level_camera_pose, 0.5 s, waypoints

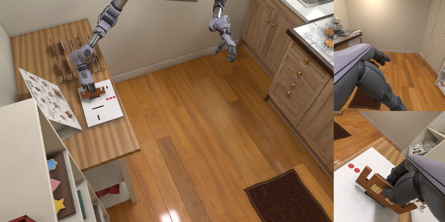R -474 1334 1126, 4 99 -13, 43 -13 -89, 1, tips 16 42 122, 21 59 125, 5 57 124, -12 43 55, -28 40 51. L 329 1181 1256, -36 72 -59, -65 25 72, 96, tips 15 12 123, 26 -105 124, 5 -106 125, -16 -106 122, -40 -102 103. Base. Camera 1425, -1 81 58, 100 1 0
R382833532504599487543487411001t500500500i500500500m500500500r500500500l500500500 L582795564464572441435525572096t500500500i500500500m500500500r500500500l500500500 B500500500

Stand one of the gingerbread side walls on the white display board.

R382837531505599487546486412000t502517493i499490497m500492496
